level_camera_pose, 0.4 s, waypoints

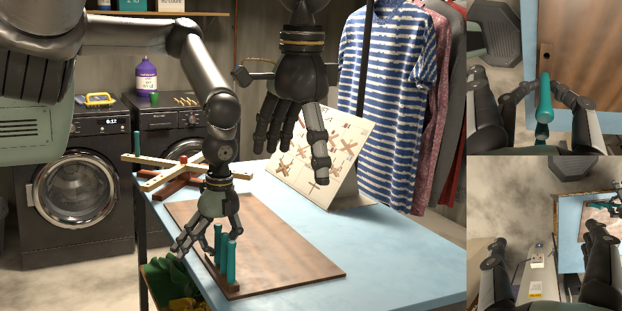R 92 201 666, 0 100 0, -37 0 93, 126, tips 0 -75 145, 23 74 147, 0 74 147, -23 74 147. L -22 516 988, 0 100 0, 92 0 38, 11, tips 0 16 144, 23 -95 136, 0 -13 146, -23 -97 134. Base. Camera 580, 1 29 96, 100 -2 0
R523550417500600500463500593126t500500500i500500500m500500500r500500500 L494629497500600500592500538011t500500500i500500500m500500500r500500500 B500500500

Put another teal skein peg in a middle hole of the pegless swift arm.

L490622507499600500592500538000t500484493i500507504m500525487r500510507
